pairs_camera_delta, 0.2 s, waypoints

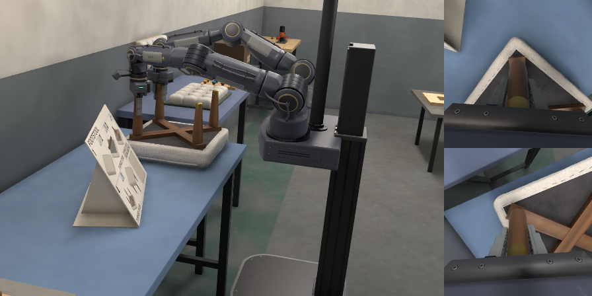R -274 -222 2289, -6 95 32, 86 21 -47, 33. L -333 -147 2059, -6 95 32, -34 -32 88, 34. Base. Camera 734, 6 -95 -32

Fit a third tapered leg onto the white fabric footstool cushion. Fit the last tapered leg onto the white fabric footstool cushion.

R: position x=+0 y=+3 z=+1 rotation rx=-1.3 ry=+26.4 rz=+9.3 grip=-15 | L: position x=+0 y=+3 z=+2 rotation rx=-1.7 ry=+26.5 rz=+8.9 grip=-15 | base forward=+0 left=+0 turn_left=+0.0
